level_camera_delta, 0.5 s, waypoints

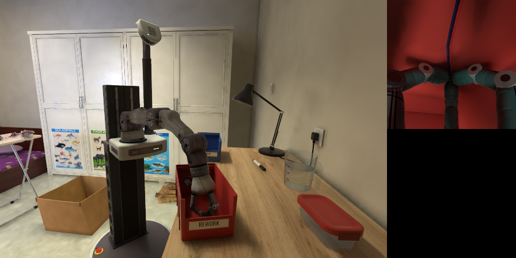R 55 372 527, 22 94 -27, 97 -19 13, 6, tips 0 -11 111, 7 4 110, -8 5 111. Camera 383, 0 18 98, 100 -1 0

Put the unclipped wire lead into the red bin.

R500500500500500500520t500488500i511506500m490506500
